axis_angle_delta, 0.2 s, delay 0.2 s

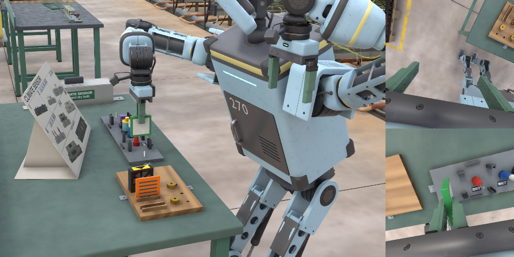R 368 -239 141, 0 0 -100, -17 -99 0, 11. L 282 367 402, 0 0 -100, 0 -100 0, 110. Base. Camera 1077 1249 754, -49 -79 -36, -86 51 4

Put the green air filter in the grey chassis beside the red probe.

right position: -1.3 -3.5 -2.2; rotation: -0.74 0.67 0.08 0.2; gripper: 0.8
left position: 0.0 0.0 0.0
base: 0.0 0.0 0.0
